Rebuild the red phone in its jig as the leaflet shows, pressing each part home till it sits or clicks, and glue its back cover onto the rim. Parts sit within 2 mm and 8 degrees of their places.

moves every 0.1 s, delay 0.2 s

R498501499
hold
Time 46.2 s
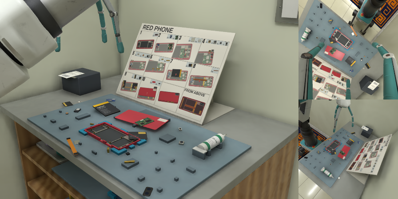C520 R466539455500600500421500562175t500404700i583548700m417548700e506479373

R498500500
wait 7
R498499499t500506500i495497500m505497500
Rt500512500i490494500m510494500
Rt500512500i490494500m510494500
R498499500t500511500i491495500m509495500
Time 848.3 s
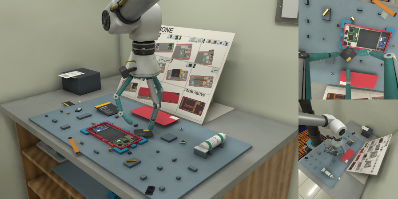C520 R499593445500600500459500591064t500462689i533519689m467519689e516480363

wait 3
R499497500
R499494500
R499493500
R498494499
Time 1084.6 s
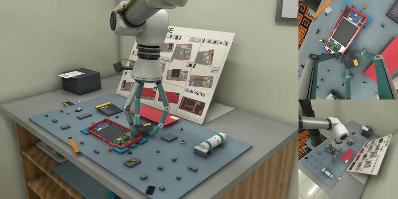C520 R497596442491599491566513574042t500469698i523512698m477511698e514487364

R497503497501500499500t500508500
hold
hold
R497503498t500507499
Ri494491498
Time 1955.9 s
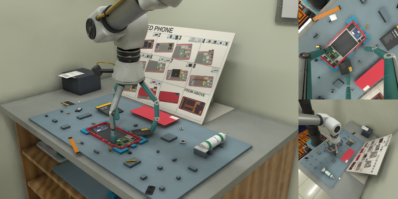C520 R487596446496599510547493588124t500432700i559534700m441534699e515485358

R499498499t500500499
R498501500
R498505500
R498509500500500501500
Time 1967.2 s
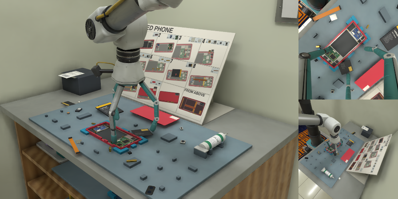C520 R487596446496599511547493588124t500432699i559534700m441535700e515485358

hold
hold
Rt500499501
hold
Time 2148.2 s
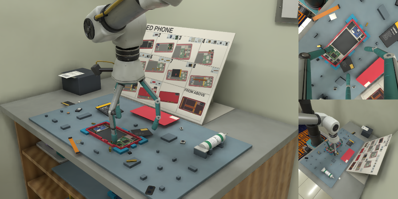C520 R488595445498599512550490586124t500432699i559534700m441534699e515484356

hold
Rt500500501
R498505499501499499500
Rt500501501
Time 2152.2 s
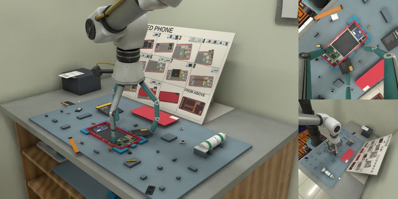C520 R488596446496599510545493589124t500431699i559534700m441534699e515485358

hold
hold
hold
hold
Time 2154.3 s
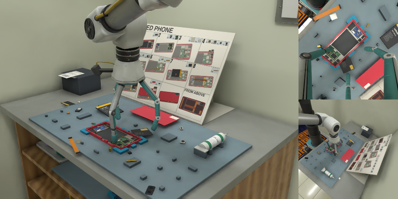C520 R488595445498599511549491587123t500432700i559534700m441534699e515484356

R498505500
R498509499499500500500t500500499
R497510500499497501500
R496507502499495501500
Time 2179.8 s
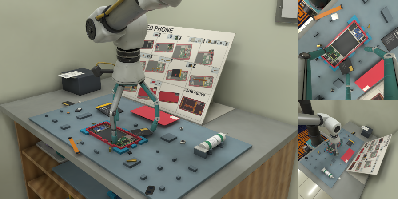C520 R488596446496599509545493589124t500432699i559534700m441534699e515485359

hold
hold
hold
hold
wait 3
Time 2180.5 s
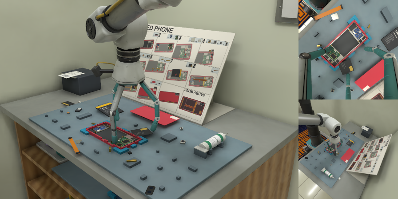C520 R488596446496599509545494589124t500432700i559534700m441534699e515485359

hold
R499504498
R500499497503503498500
R501495497503506498500e501496494
R501494497
Rt500500499
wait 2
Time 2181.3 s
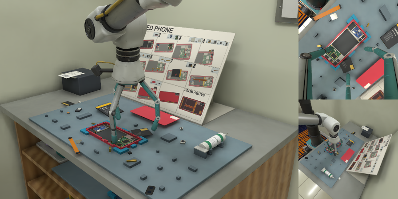C520 R488595445498599511549491587124t500432700i559534700m441534699e515484357

R498505499500501500500
R498509499500500500500
R497510500499497500500
R496507502499494500500
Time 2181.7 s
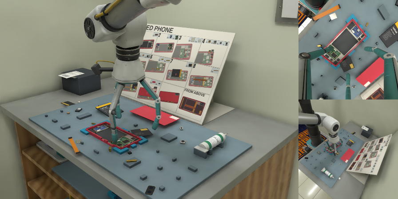C520 R489594445498599512550491586124t500432699i559534700m441534699e515483356

hold
R497505501501497500500t500500501
R498505499
hold
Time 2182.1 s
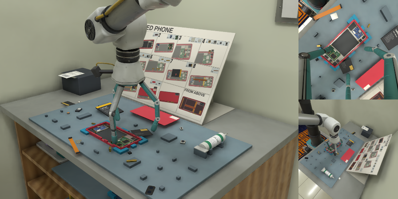C520 R488596446497599510546492588124t500431699i559534700m441534699e515484359

hold
hold
hold
hold
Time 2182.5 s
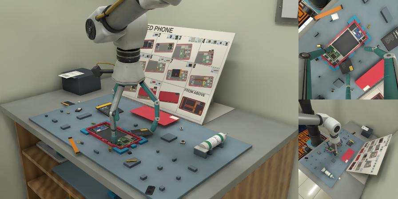C520 R488596446496599510545493589124t500431699i559534700m441534699e515484359

hold
hold
hold
hold
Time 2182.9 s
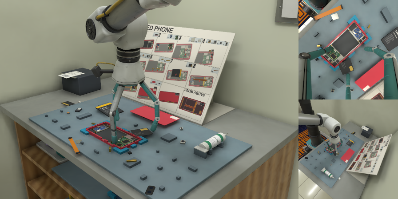C520 R488596446496599510545493589124t500431699i559534700m441534699e515484359

hold
hold
hold
Rt500501501
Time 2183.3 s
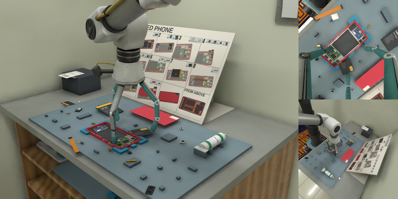C520 R488596446496599510545493589124t500432700i559534700m441534699e515484359

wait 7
R500504498502503498500
R501502497503506497500
hold
hold
hold
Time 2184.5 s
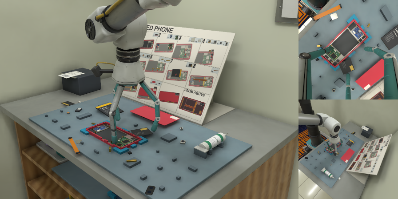C520 R488596445497599510548492587124t500431700i559534700m441534699e515484358

hold
R498500498503501500500t500502500i498499500m504498501
R498498496505500501500t500504500i496498500
R498495495506500502500
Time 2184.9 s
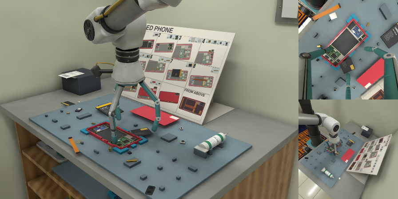C520 R488595445498599511550491586124t500432700i559534700m441534699e515484357

R498493494506500503500t500502500i497498500m503498500
R499494495504502502500t500506500i491495500m510494500
R500497496503504502500t500510500i487492500m514492500
R501500497501505501500t500499500i503501500m497502500
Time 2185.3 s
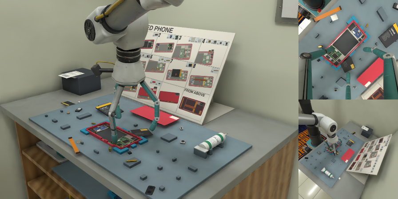C520 R488594444496599517550488586114t500436700i554532700m446531700e515483352

R502501497500505501500t500495500
R503501497500505500500
R503501496500505500500
R501501497500504500500
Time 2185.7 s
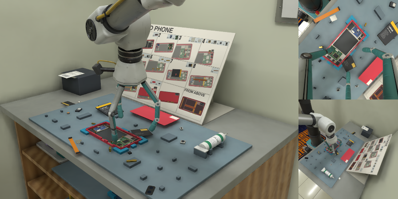C520 R489593443495598518555487583112t500437700i554531700m446531700e515483349

hold
hold
hold
hold
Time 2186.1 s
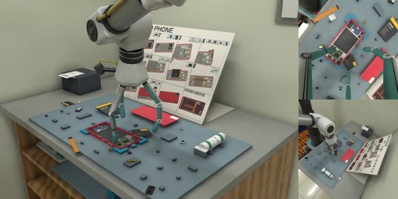C520 R490593442496598518558488580114t500437700i555531700m445532700e515483348

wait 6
R499513500499500501500
R500524500499500502500
R500524500
R499519499
R499518498
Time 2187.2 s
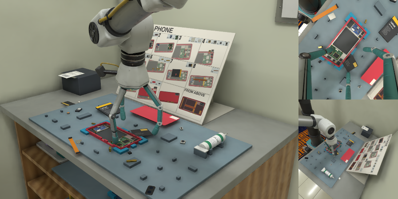C520 R490595443494598517558490581115t500436699i555531700m445532700e515484349

R498517498502501499500m501498500
R498516497t500501502m502497500
Rm502496500
Rm502495501
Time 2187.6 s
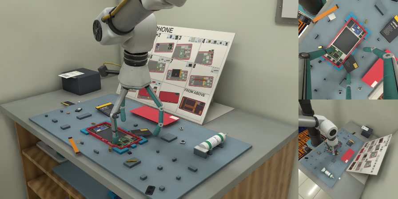C520 R490596443491599514558494581116t500436698i555531700m444535699e515484352

Rt500501502
Rm503494501
Rt500501502
Rm503493501
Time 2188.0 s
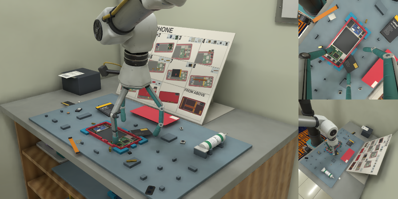C520 R490596443491599513558494581116t500436699i555531700m444535699e515484352

Rt500501502
Rm504492501
Rt500502503
Rm504492501
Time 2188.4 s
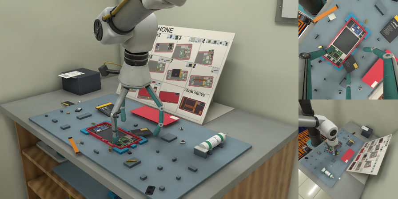C520 R490596443491599513558494581116t500436699i555531700m444534699e515484352

Rm505491501
hold
hold
Rt500503501
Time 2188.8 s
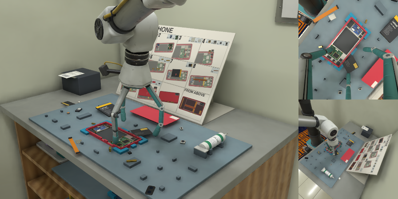C520 R490596443490599513558495581116t500436700i555531700m444533699e515484352

Rm506491501
Rm506490501
hold
Rm507490501
Rt500504501
Rm507489501
hold
Rm508489501
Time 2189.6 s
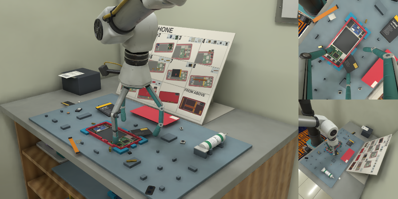C520 R490596443491599513558494581116t500435699i555531700m444533699e515484352

Rt500505502
Rm508488501
hold
Rm509488501
Rt500506502
Rm509487501
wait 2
Rm510487501
R497514496t500507502m510486501
R497510496
R497505496t500507501
R497501496m511486500
R497496497m511486500e501497492
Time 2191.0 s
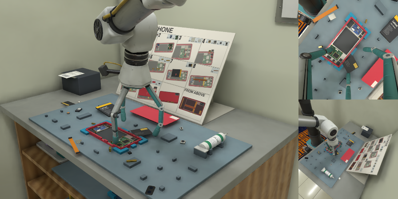C520 R490596443491599513558494581116t500436700i555531700m444533700e515484352

R498492499
R499491501m502499500
R498493500t500496499m499502500
Rt500495499m496506500
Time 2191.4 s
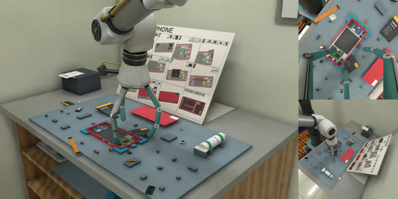C520 R490595442492598515559492580103t500442701i555531700m452519700e515483350

Rt500495499m495507500
R498500500m495509500
Rm496507500
hold
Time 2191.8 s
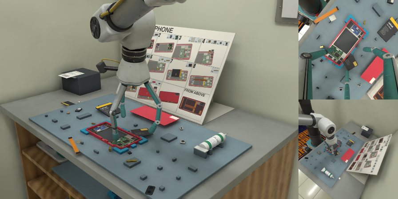C520 R490593442493598517559490580109t500437700i555531700m449524700e516482349

hold
hold
R496501502m499501500
R494501504
R492501507500499500500
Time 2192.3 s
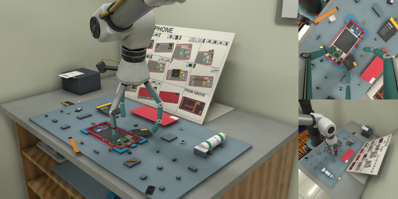C520 R490593442493598517559490580114t500436699i555531700m445531700e516482349

R492501507
R491501507
R491501507
R493503505501500499500
